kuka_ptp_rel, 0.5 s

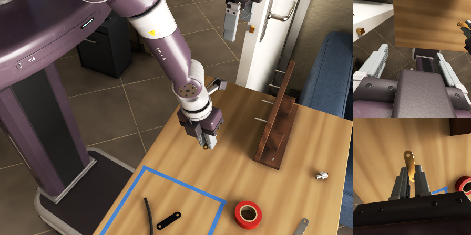R joints -31 59 24 71 2 11 119, 493 78 60, 22 14 -97, 98 -1 22, 15. L joints 15 26 14 100 0 40 -15, 446 293 269, 0 0 -100, 0 -100 0, 94. Torso joints 836. Base. Camera 674 -374 702, -34 56 -75, 85 53 1

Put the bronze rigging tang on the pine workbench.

R: PTP_REL {A1 1.04, A2 15.12, A3 -8.90, A4 -15.34, A5 -0.73, A6 21.62, A7 0.24}
R: GRIP(0.0)
L: PTP_REL {A1 0.02, A2 -0.18, A3 0.02, A4 0.18, A5 0.01, A6 -0.06, A7 -0.03}
